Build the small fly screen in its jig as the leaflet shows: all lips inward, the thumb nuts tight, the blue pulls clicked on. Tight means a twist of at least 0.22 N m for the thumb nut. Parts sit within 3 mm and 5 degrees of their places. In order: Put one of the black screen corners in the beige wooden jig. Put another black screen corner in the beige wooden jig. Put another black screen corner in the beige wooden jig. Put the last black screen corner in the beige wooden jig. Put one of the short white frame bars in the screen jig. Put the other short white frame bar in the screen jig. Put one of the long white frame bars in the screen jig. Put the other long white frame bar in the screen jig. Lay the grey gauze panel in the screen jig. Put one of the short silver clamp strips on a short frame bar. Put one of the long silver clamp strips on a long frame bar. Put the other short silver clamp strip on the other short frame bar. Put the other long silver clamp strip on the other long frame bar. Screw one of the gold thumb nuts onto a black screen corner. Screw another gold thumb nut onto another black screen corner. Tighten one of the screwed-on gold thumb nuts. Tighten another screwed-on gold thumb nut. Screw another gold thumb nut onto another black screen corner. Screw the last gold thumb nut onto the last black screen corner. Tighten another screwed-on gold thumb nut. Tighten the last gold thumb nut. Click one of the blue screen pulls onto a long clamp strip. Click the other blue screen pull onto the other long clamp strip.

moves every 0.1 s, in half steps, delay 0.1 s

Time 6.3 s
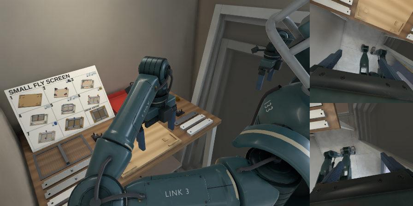C533 R624614455501600500573499569110e694574436 L498605360499600500573500569110e474581296

hold
R500496500 L500496500
R500486500e500486500 L500486500e500486500
R500470500e500468500 L500470500e500470500
R500458500e500454500 L500458500e500456500
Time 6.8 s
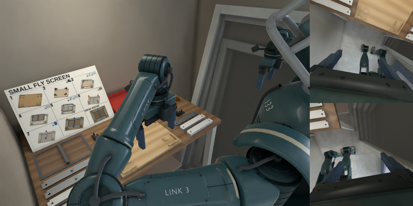C533 R624611455501600500573499569110e694572436 L498601360499600501573500569110e474578296

R500448500e498454501 L500448500e500450500
R500448500e498462504 L500448500e500454503
R500450500e500462503 L500450500e500456503
R500456500e500458500 L500456500e500458500
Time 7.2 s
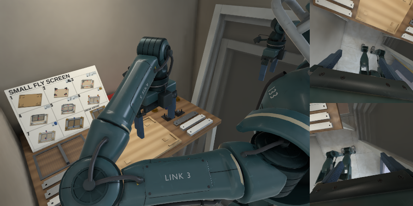C533 R624599455501600500573499569110e694563437 L498589360499600501572500569110e474568297

R500462500e502458499 L500462500e500460500
R500460500e500458500 L500460500e500460500
R500456500e500458500 L500458500e500456500
R500458500e500458500 L500456500e500456500
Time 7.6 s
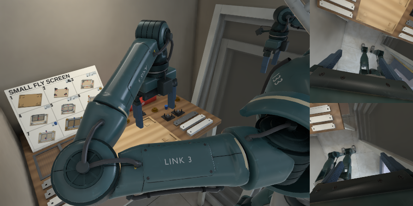C533 R624592455501600500573499569110e694554437 L498582360499600500573500569110e474559297

R500460500e500458500 L500460500e500458500
R500460500e502454499 L500460500e500458500
R500466500e502450496 L500468500e499460496
R500480500e502464496 L500480500e501472494
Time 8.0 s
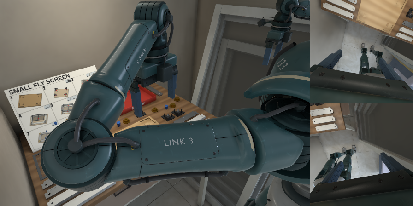C533 R624583455501600500573499569110e694544436 L498574360499600501573500569110e474550296

hold
hold
hold
hold
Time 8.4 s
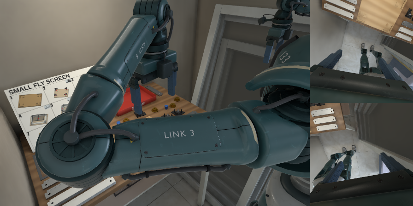C533 R624583455501600500573499569110e694543436 L498573360499600500573500569110e474549296

hold
B497501501
B490502506
B483504510
B483503509
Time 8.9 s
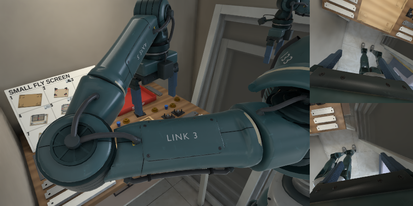C533 R624583451501600500571499570110e695543434 L500573354499600500571500570110e477549291

hold
hold
hold
hold
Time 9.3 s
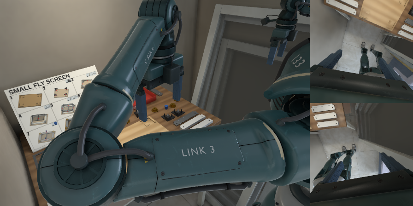C533 R624583451501600500571499570110e696543433 L501573353499600500571500570110e478549288

hold
hold
hold
hold
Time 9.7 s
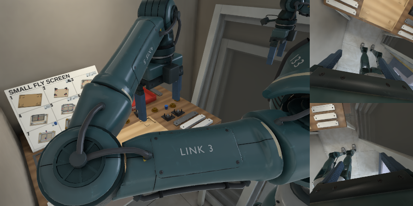C533 R624583450501600500571499570110e696543433 L501573353499600500571500570110e478549288

B499504492
B496511476
B493520458
B491527444
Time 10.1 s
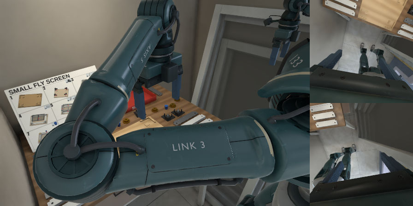C533 R630583445501600500575499566110e699543423 L500573356499600500575500566110e474549292

B491529439
B491527442
B493522454
B495514471
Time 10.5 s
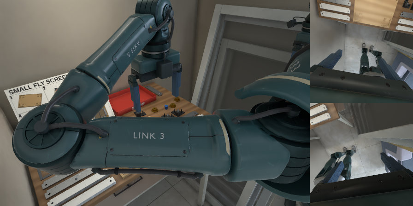C533 R641583429501600500585499553110e707543396 L499573361499600501585500553110e463549304

hold
hold
hold
hold
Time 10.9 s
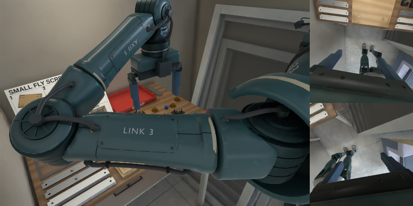C533 R642583427501600500586499551110e707543393 L499573362499600501586500551110e462549305

hold
hold
R499502502
R493504505499500504500
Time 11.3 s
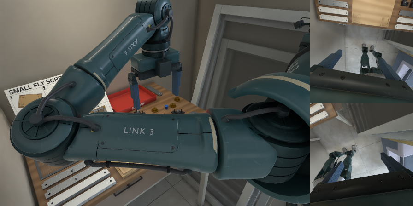C533 R642583427501600500586500551110e707543394 L499573362499600501586500551110e462549305

R482506508496502507500e497520516
R471510512495502512500e491530526
R459514517493502515500e483534538
R449516522491502516500e478536547
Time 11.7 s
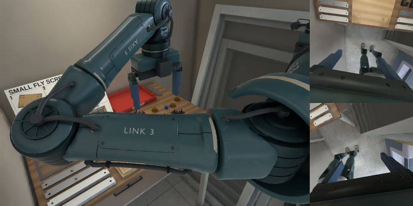C533 R637585430493600496586508550110e705548398 L499573362499600501586500551110e462549305

R437514524490502515500e469540555
R427514524490500515500e458536564
R418512522490498512500
R412508522492496506500e436528574
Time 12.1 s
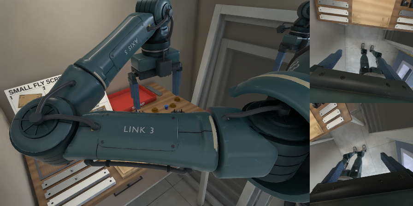C533 R622588435483598489585520549110e697556411 L499573362499600501586500551110e462548305

R409504522496496502500e433490569 Le501502498
R411498521500496497500e429466563 Le502500501
R416494517502496494500e426462558 Le502500501
R425492517505498491500e427460548
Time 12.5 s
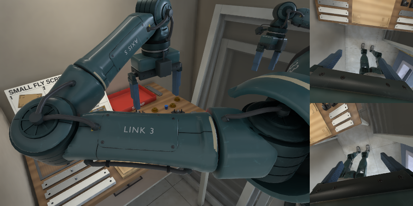C533 R601588439486598487584519551110e681553425 L499573362499600501586500551110e462549305

R435490518509498487500e429452539
R445490518512500486500e431450531
R456488517513502488500e443452520
R469488518512502489500e455458512
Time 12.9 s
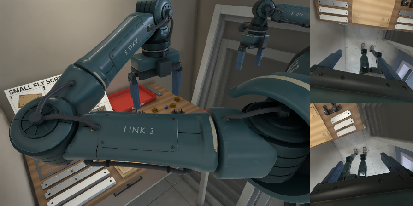C533 R592586443495600494585508552110e667543432 L499573362499600501586500551110e462549305

R480490514511502491500e465466507
R487492509508502494500e476474503
R493496505e490482499
Re498492499
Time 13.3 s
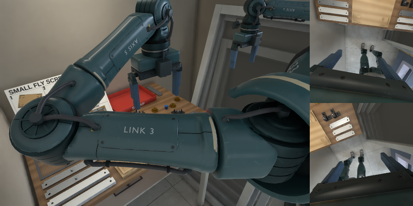C533 R588584445500600500586500551110e662537433 L499573362499600501586500551110e462549305

hold
hold
B502500501
B509499505
